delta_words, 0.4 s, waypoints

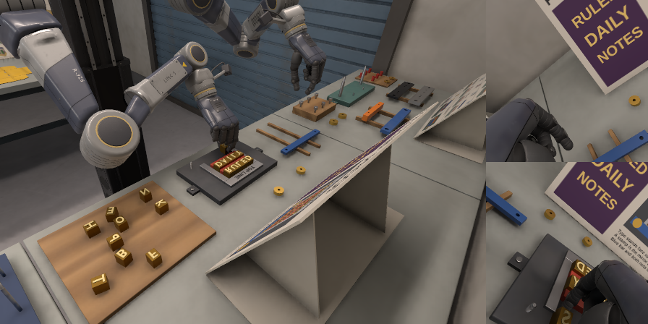R -29 418 647, 0 100 0, 72 0 -69, 8, tips 15 31 124, 16 63 125, 7 45 63, -10 43 56, -22 42 51. L 180 282 745, 0 100 0, -74 0 67, 10, tips 15 -29 124, 15 -64 125, 6 -43 74, -10 -40 66, -21 -39 60. Base. Camera 1305, 3 59 81, 100 -5 0

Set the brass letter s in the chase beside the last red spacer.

R right 0 open 3t500498500i500503500m500500501r500499500l501500501 L right 0t500501500i500500500m500500500r500500499l500500500 B500500500
